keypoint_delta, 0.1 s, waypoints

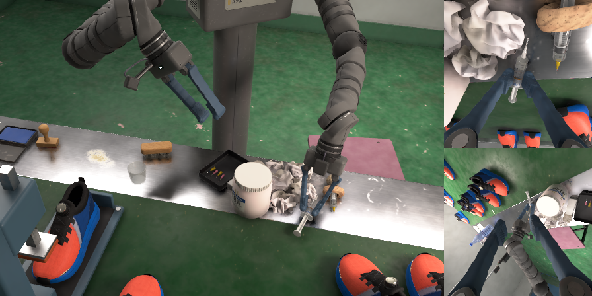R -11 595 790, 61 76 -21, -57 61 55, 42. L 261 925 814, -18 93 -33, 88 0 -48, 16. Camera 956, 2 66 75, 100 -3 0

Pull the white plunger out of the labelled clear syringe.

R500501501 L498510498486500508514500492
